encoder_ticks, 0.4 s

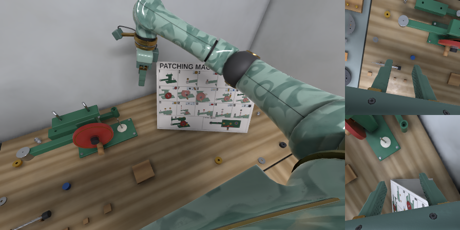R joints 76 22 -55 74 111 -120 12, 582 -128 250, 8 23 -97, 95 -32 0, 60. L joints 96 71 -77 119 126 -115 85, 433 339 322, 21 0 -98, 0 -100 0, 36. Torso joints 373. Base. Head -26 52. Camera 122 -33 603, 55 -27 -79, -44 -90 0
2908,2302,1424,2886,3313,688,2182,60,3142,2860,1174,3397,3485,738,3016,36,373,0,0,2048,1753,2641

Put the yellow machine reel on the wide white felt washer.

2991,2458,1407,2960,3446,615,2325,60,3142,2860,1174,3398,3486,737,3018,36,373,0,0,2048,1753,2641
